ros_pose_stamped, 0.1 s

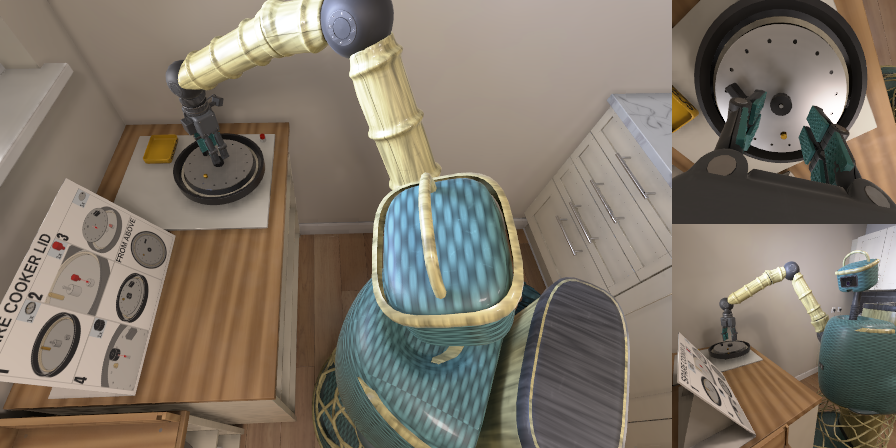R 771 -271 935, 0 0 -100, -94 34 0, 56. Base. Camera 117 228 1672, 24 -49 -84, -89 -46 1
pose: {position: {x: 0.7706, y: -0.2707, z: 0.9347}, orientation: {x: 0.577, y: -0.817, z: -0.001, w: 0.002}}
gripper: {position: 0.0560}
base: {forward: 0.0000, left: 0.0000, turn_left: 0.000}

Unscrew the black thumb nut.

pose: {position: {x: 0.7715, y: -0.2715, z: 0.9265}, orientation: {x: 0.577, y: -0.816, z: 0.000, w: 0.003}}
base: {forward: 0.0003, left: 0.0000, turn_left: 0.000}
